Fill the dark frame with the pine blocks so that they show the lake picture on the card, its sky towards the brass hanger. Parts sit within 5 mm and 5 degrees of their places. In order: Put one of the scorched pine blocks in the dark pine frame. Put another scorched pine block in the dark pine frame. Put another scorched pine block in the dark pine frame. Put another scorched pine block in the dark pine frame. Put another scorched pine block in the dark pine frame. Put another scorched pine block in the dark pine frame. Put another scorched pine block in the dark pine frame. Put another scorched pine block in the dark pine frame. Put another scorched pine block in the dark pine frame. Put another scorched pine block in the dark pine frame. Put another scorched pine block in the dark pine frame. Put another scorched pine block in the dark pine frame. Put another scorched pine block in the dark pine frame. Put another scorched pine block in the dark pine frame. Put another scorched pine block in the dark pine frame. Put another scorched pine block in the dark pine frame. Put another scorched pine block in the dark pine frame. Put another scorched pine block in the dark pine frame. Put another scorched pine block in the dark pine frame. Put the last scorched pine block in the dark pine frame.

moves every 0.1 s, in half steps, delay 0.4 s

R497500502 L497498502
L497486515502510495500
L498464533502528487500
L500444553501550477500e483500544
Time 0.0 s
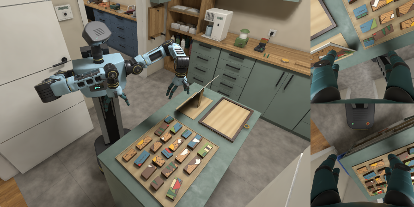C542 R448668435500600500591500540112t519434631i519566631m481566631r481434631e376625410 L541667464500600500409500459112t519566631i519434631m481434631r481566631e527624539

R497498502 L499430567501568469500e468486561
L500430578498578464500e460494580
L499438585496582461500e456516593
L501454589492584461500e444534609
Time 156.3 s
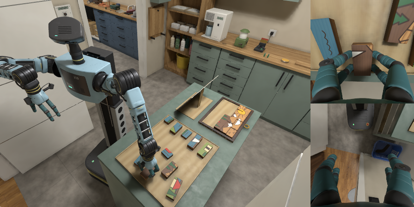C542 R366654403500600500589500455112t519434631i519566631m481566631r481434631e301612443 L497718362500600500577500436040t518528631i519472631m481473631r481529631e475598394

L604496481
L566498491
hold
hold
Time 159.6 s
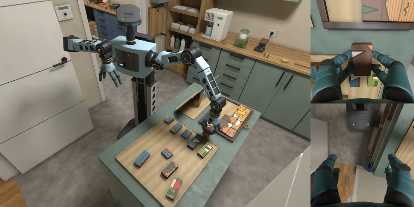C542 R435654479500600500589500455112t519434631i519566631m481566631r481434631e371612518 L595711431500600500575500434039t518528631i519472631m481472631r481528631e556605474

B440517500
B445515500
B450514500
B455512500
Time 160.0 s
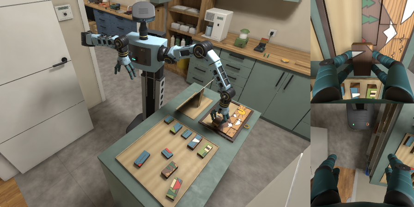C542 R455654501500600500589500455112t519434631i519566631m481566631r481434631e391612540 L615711453500600500575500434039t518528631i519472631m481472631r481528631e576605496

B461511500
B467509500
B473508500
B480506500
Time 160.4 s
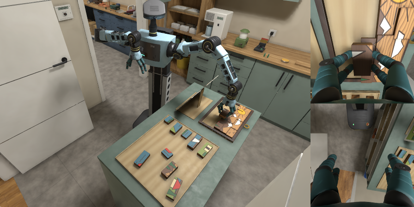C542 R472654518500600500589500455112t519434631i519566631m481566631r481434631e407612558 L632711471500600500575500434039t518528631i519472631m481472631r481528631e592605513

B487504500
B493501500
hold
hold
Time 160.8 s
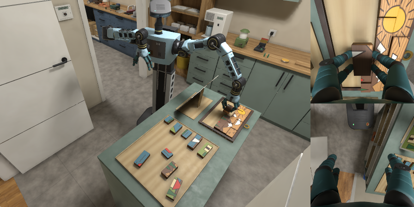C542 R481654529500600500589500455112t519434631i519566631m481566631r481434631e417612569 L642711482500600499575500434039t518528631i519472631m481472631r481528631e602605524

hold
hold
L502498503
hold
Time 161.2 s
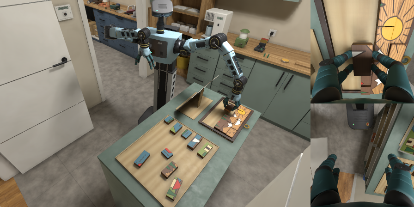C542 R484654532500600500589500455112t519434631i519566631m481566631r481434631e419612572 L644711484500600500575500434039t518528631i519472631m481472631r481528631e604605527

hold
hold
hold
hold
